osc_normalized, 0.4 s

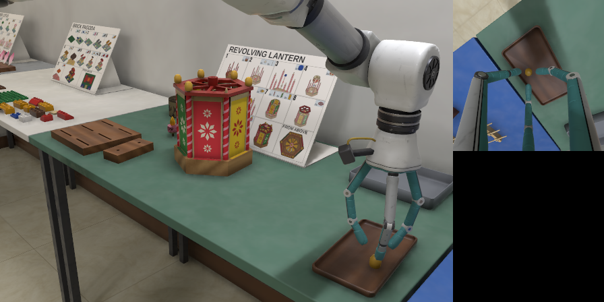R 204 -805 47, 0 0 -100, 99 13 0, 38, tips 0 -26 199, 22 13 199, -22 13 199. Base. Camera -459 -789 448, 87 34 -36, 37 -93 1

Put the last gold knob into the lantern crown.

[0.001, 0.002, -0.167, 0.000, 0.000, 0.000, 0.69, 0.000, 0.031, 0.000, -0.031, -0.016, -0.006, 0.037, -0.023, -0.006, 0.000, 0.000, 0.000]
